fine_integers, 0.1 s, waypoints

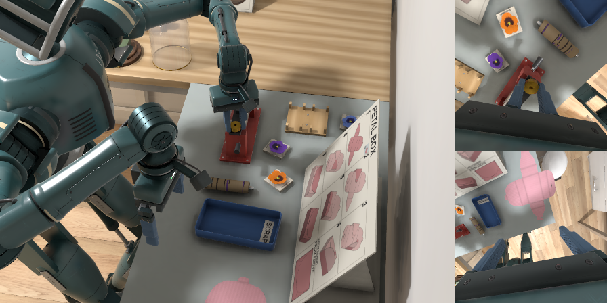R 408 -273 367, 0 0 -100, 0 -100 0, 110. L 376 213 116, 1 0 -100, -86 -51 -1, 26. Base. Camera 765 -936 1305, -23 65 -73, 95 31 -3
40761,-27311,36710,31412,2,-1,11000,37644,21302,11586,-27274,15501,-196,2635,0,0,0

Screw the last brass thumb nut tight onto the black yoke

40693,-27326,36716,31417,-1,1,11000,37590,21274,11619,-16714,26444,-47,2328,18,-23,-1
